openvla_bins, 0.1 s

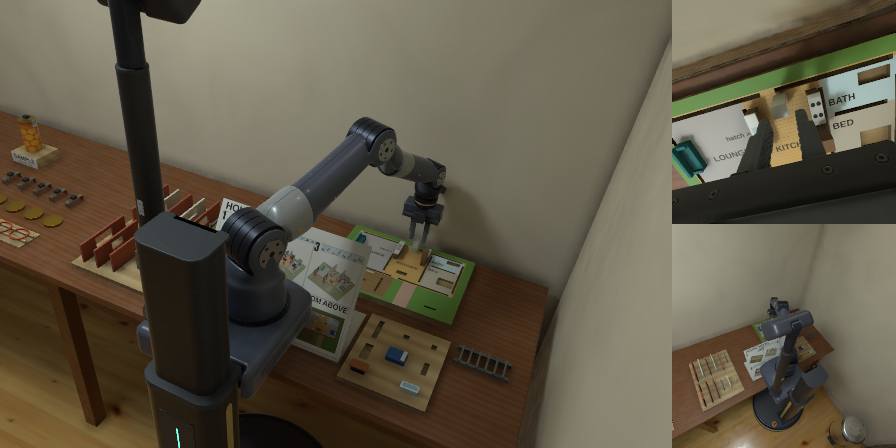R 250 38 1706, -8 81 58, 91 29 -29, 28. Base. Camera 1062, 8 -81 -57

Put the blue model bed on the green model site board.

125 133 113 128 128 128 157 128 128 128
